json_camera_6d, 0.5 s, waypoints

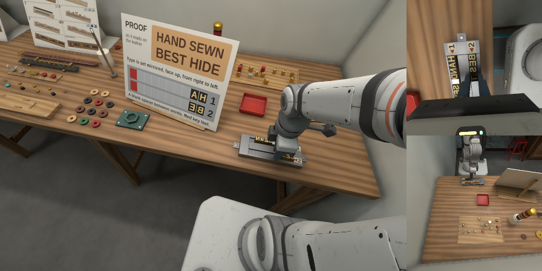R 236 54 562, 11 58 81, -23 80 -55, 17. Base. Camera 541, 0 -56 -83
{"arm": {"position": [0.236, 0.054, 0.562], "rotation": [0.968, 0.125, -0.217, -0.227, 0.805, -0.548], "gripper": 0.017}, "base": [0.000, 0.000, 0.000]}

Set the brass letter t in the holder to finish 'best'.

{"arm": {"position": [0.241, 0.059, 0.569], "rotation": [0.968, 0.125, -0.217, -0.227, 0.805, -0.548], "gripper": 0.010}, "base": [0.000, 0.000, 0.000]}
